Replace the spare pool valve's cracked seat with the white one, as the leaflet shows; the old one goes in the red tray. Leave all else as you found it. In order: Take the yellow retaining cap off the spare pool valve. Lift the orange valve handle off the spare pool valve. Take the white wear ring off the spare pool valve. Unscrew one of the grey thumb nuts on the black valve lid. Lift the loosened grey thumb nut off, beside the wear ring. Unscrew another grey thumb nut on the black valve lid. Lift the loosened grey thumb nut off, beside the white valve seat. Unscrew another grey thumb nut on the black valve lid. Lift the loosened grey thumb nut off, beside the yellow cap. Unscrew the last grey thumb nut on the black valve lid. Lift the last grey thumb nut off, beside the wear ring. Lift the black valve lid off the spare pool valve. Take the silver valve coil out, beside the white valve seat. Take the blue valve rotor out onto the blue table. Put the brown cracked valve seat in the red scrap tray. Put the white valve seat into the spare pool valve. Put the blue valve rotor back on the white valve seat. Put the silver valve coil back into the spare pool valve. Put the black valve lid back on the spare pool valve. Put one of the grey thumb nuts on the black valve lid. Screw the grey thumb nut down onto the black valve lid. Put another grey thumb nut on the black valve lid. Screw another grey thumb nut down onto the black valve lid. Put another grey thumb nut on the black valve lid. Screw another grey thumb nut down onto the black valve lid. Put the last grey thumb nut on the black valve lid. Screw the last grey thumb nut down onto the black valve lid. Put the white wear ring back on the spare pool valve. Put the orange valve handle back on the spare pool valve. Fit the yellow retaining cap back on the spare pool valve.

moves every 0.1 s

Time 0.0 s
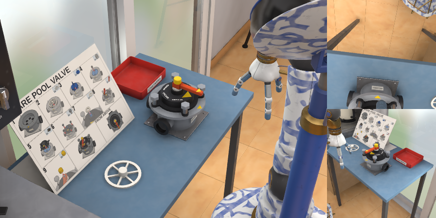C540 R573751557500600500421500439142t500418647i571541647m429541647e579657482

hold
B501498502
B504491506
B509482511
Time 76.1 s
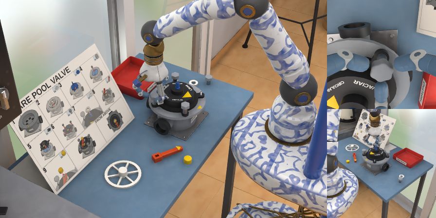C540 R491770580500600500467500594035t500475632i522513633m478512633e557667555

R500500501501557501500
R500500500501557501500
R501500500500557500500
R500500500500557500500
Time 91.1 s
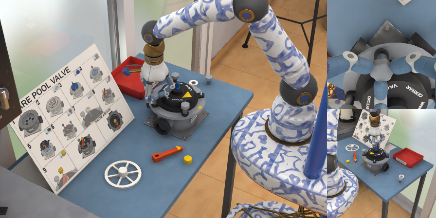C540 R491770580500600500525500597023t500480631i517510632m483509632e557667552

R500499500500441500500
R500499499500442500500m510496494
R500499499500441499500i491493494
R500499499500441499500e501499507
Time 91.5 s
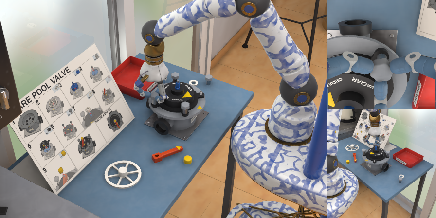C540 R491770580500600500440500580023t500480631i517510632m483509632e558666557

R500499499499441499500
R500499499499442500500
R500499499500442500500
R500499499500441500500i491492494m511497494
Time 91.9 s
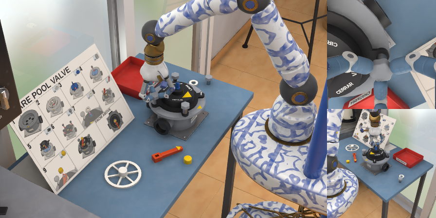C540 R491770580500600500400500504023t500480631i517510632m483508632e559666561

R500499499500441499500
R500499499500441499500
R501500499500441499500
R501500499500441500500
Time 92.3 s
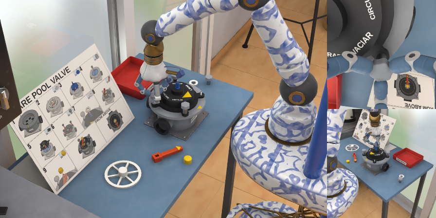C540 R491770580500600500434500425023t500480632i517509632m483509632e560666566

R501499499500441500500
R501499500500442499500
R501500500500441499500
R501500500500441500500
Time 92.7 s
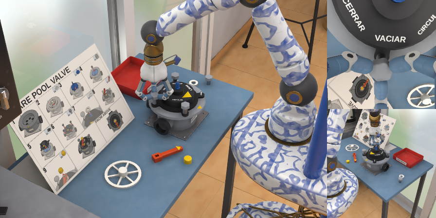C540 R491770580500600500516500401023t500480632i518509632m484509632e561666570

R501500500500441500500
R501500500500441499500
R501500500500446499500e501502507
R500500500499467500500
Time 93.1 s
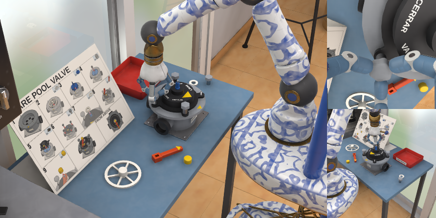C540 R491769580500600500583500445023t500480632i518509632m484509632e562667575

R500500500499488500500
R500500501500498500500
hold
Rt500504498i493495496m508498496
Rt500502499i497498499m503499499
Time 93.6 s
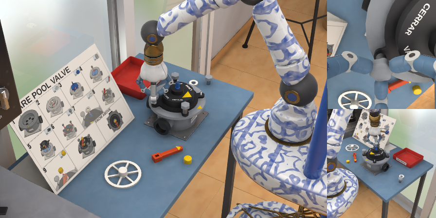C540 R491769580500600500586500448023t500480631i518509632m484509632e562667575

R500500500500501500500t500499500i501500500m499500500
R500500500500502500500t500499500i501500500
R500500501500506500500t500498500i501501500m499501500
R500500501500525501500t500498500i502501500m498501500
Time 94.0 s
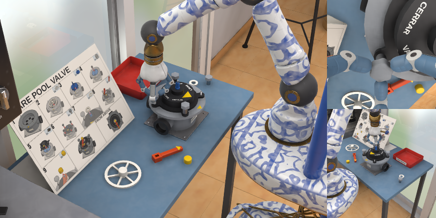C540 R491769580500600500580500440027t500478632i519510632m482510632e562667575

R500500500500547501500t500497500i503502500m497502500
R500500499500556500500
R500500499500558500500
R500500500500559500500m499501500
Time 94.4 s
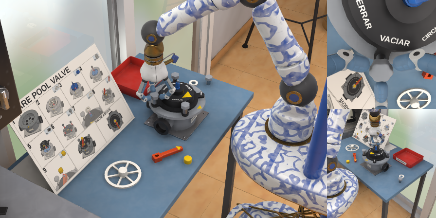C540 R491770580500600500509500400033t500475632i522511632m479512632e561666571

R500499500500558500500i500501500m499501500
R500499500500558500500t500499501
R500500500501559500500
R500500500501558500500
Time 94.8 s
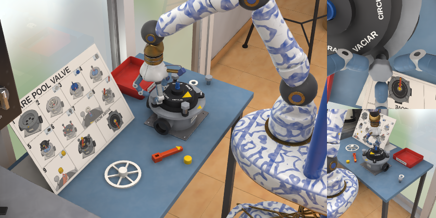C540 R491770580500600500429500430034t500474633i522512632m478512632e560666567

R500500500500558500500
R500499500500559501500
R500500500500559501500
R501500500500558500500e497500487
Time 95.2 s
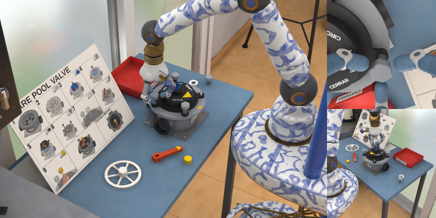C540 R491770580500600500401500511035t500474633i522512632m478512632e560666562

R500500500500558500500
R500499500500557500500
R500499500500558500500
R500500500500559500500
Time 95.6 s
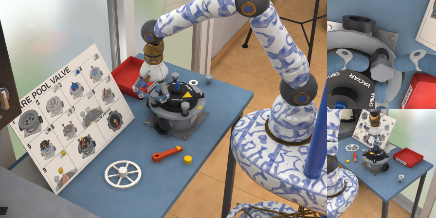C540 R491770580500600500445500584035t500474633i522512632m478512632e558666557

R500500500501558501500
R500499500501558501500
R500499500500559500500
R500500500500558500500
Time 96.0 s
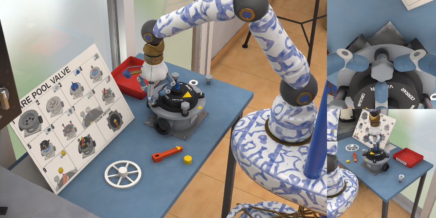C540 R491769580500600500530500595035t500474633i522512632m478512632e557667553

R500500500500554500500t500503500i498499500m502499500
R501500500500534500500t500506500i496498500m504498500
R500500500500513500500i496498500
Rt500504500i496498500m504498500
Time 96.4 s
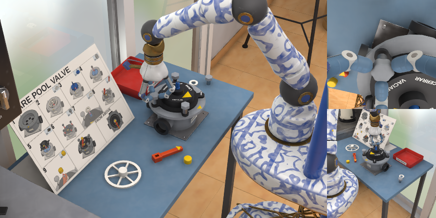C540 R491770580500600500567500575027t500479633i519511633m481511632e556668550

R500500500500496500500t500503500i500501500m500500501
R500500500500475500500t500500499i497498498m502498498
R500500500500453500500t500502497i493496495m507496495
R500500500500443500500t500505496i489493493m511494493
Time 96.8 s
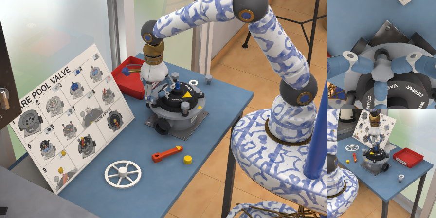C540 R491770580500600500526500597024t500480632i517511632m482509632e557667552

R500499500500441500500t500506496
R500499500500441500500m510496494
R500498500500441500500t500505497e503498508
R500498500500441500500
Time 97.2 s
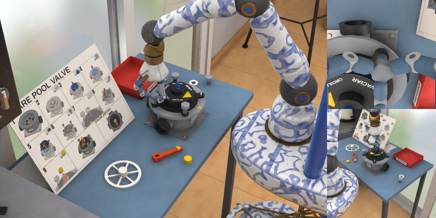C540 R491770580500600500441500581023t500481631i517510632m482509632e558666557

R500499500500441500500m511497494
R500499500500441499500i492494495
R500499500500441499500
R500499500499441499500
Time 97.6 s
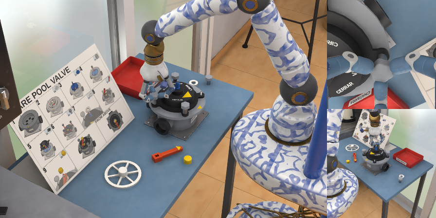C540 R491770580500600500400500504023t500481631i517510632m483509631e559666561

R500499499499441500500
R500499499500441500500
R500498499500442500500
R500499499500442499500
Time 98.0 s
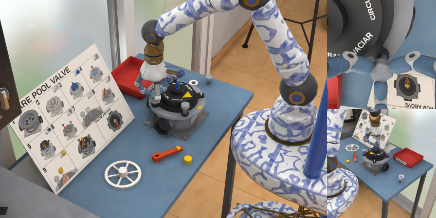C540 R491769580500600500434500425023t500480632i517509632m483509631e561666566

R500499499500441499500
R500499500500441500500
R500499500500441500500
R501499500500442500500
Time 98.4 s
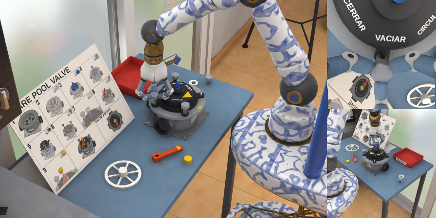C540 R491769580500600500517500401023t500480631i518509632m483509631e561666570

R501500500500442500500e502501507
R500500500500441500500
R500499500500445499500
R500498500500466499500
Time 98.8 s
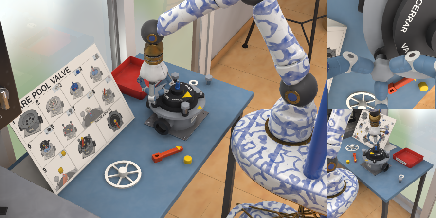C540 R491769580500600500583500445023t500480631i518509632m483509631e562667574

R500497500
hold
hold
hold
R500494500
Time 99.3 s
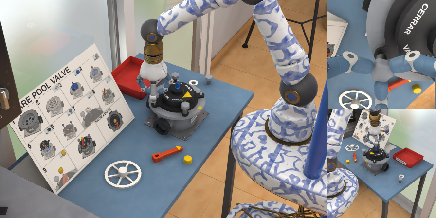C540 R491768580500600500585500448023t500480631i518509632m483509631e562667575

R500487500
R500484500
R500486499500502500500
R497494494500509500500
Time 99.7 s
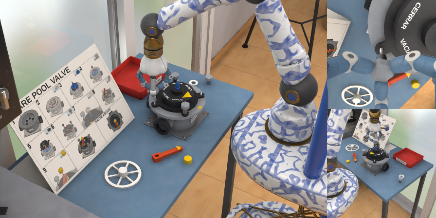C540 R491763580500600500585500447023t500480631i518509632m483509631e565665574

R494502488500518500500
R492508483500530500500
R491512481500541501500
R491513480500547501500
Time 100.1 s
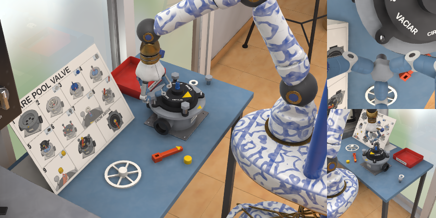C540 R488766573500600500555500416023t500480631i518509632m483509631e561666570

R491514481500551500500
R491514481500552500500i490495494m509497495
R491515481500552501500
R491515482500552501500
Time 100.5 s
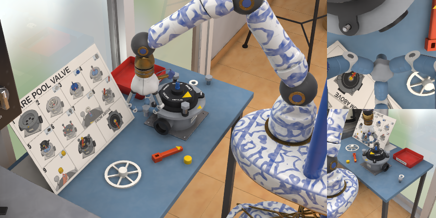C540 R484772565500600500480500402023t500480631i518509632m483509631e555669564

R491515483500551501500
R492516483500552500500
R492517483500552500500e487509478
R492517484500553501500
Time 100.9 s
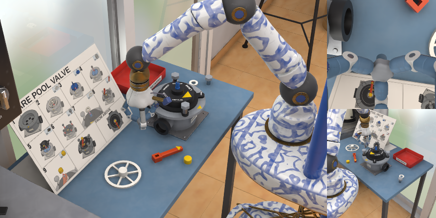C540 R481779557500600500417500444023t500480631i518509632m483509631e549673557

R492518484500552501500
R493519486500548501500
R494520487500541500500
R496520491500529500500
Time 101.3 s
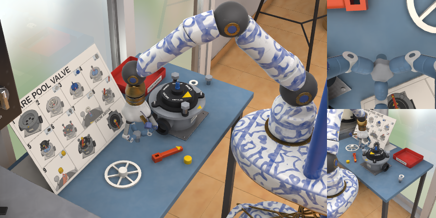C540 R478788551500600500401500512023t500480631i518509632m483509631e544678548

R498520495500519500500t500504498i492496495m507497496
R499515497500509501500t500501500i497498499m503499499
R500509499t500499500i501500500m499500500
R500504500t500499500i501501500m499501500
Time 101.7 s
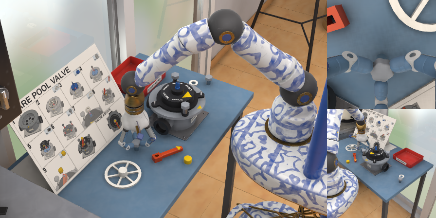C540 R477795549500600500404500529025t500479632i519509632m483509632e541681546

Rt500498499i501501499m499501499
Rt500498500i501501500m498501500
Rt500495500i504503500m495503500
Rt500495501m495503501
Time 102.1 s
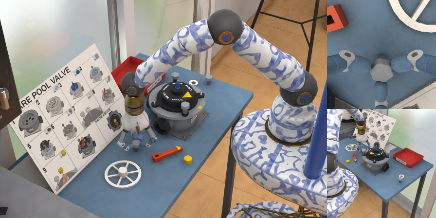C540 R477795549500600500404500529031t500476632i521511632m480511632e541681546

hold
hold
Ri501501500
hold
Rm500501500
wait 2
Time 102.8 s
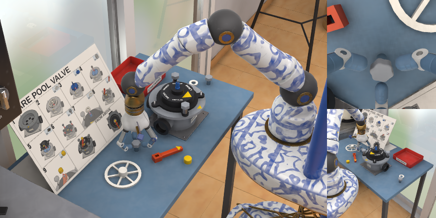C540 R477795549500600500404500529039t500473632i524513632m477514632e541681546

R500491500
R501482500500501500500
R503476501500506500500
R506473503500512500500
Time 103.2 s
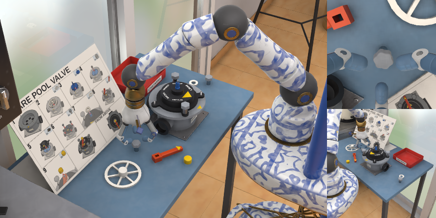C540 R478787549500600500406500535039t500473632i524513632m477514632e544678546

R511473505500524500500
R516474507500536500500
R519477510500545500500
R521480511500549500500
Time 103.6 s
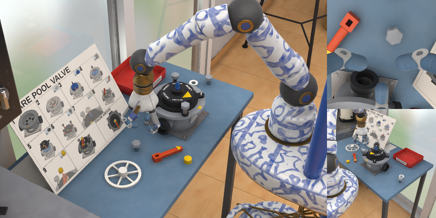C540 R485776553499600500440500580039t500473632i524514632m477514632e552671545

R522482511500550499500
R523483511500551499500
R525485512500552500500
R525486512500551500500
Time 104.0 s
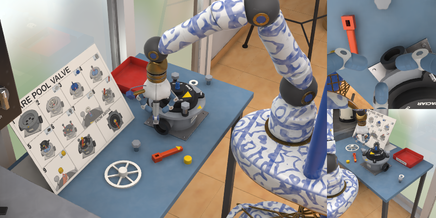C540 R495769558499600500513500599039t500473632i524514632m477514632e562665543

R525487512500550499500
R526488512500551499500e521490498
R526489513500551500500
R526490513500550500500
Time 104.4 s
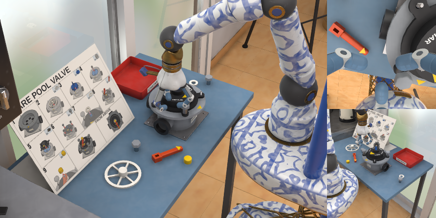C540 R506764564499600500578501562039t500473632i524514632m477514632e573660544

R526492513500545499500
R525494512500538499500
R519497509500526499500
R512502506501515499500
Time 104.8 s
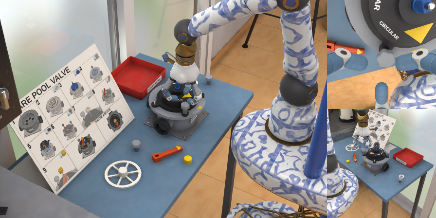C540 R516762569499600500598501518039t500473632i524514632m477514632e582657548

R505510503501507499500
R502517500
R500518500
R500513500
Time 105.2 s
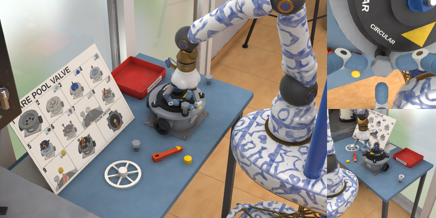C540 R517769569500600500599500514039t500473632i524514632m477514632e579658546

R500507500
hold
R500500500
hold
Rt500503500i498499500m502499500
R500500500500499500500t500505500i496498500m504498500
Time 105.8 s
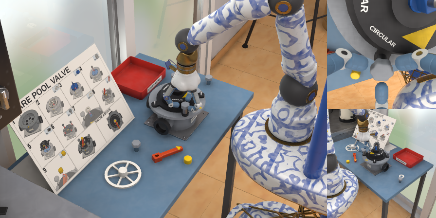C540 R517770569500600500599500514036t500474632i523513632m477513632e577658546

R501500500m504498500
Rt500503500i496498500m504497500
Rt500503500i496498500m504497500
R500500500500501500500i496498500m504497500
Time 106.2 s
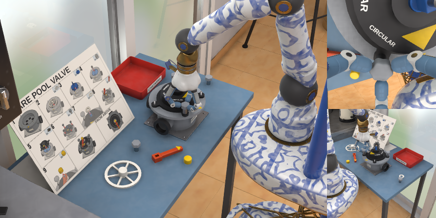C540 R517770569500600500599500515026t500479633i519511632m482511633e578658546

Rt500500501i496498500m499500500
Rt500500499i498499499m502499499
R500500500500496500500t500503497i495497496m506496496
R500500499500476500500t500505497i493496495m509495495
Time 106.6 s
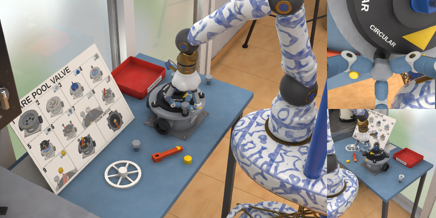C540 R517770569500600500598500521024t500479632i517510632m483510632e578658546

R500500500500454500500
R500500500500444500500
R500499500500442500500t500505498i492495495m508496495
R500499500500443500500t500505497i491494494m509495494
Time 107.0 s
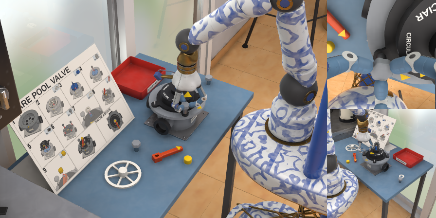C540 R517770569500600500550500586023t500480632i517510632m483509632e579658549

R500500500500442500500t500506497m510495494
R500500500500442499500
R500499500500443499500
R500499500500442500500
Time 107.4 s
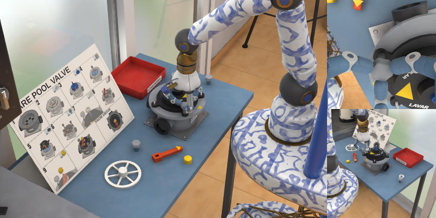C540 R517770569500600500466500594023t500480631i517510632m483509632e579657551

R500499500499443500500
R500499500500443500500
R500500500500442500500
R500500500500442500500
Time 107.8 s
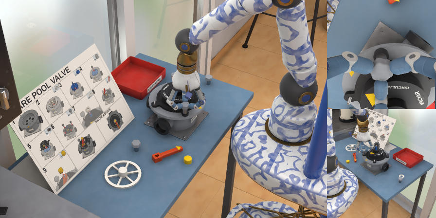C540 R517770569500600500406500535023t500480631i517510632m483509632e579657553

R500499500500442500500
R500499500500442500500e501500499
R500499500500443500500
R501499500500442500500
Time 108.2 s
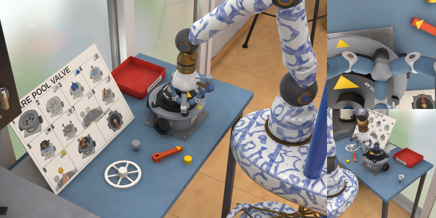C540 R517770569500600500413500451023t500480631i517510632m483509632e579657554

R501499500500442500500i492493494m511496494
R500500500500442500500
R500500500500442500500
R501499500500442500500
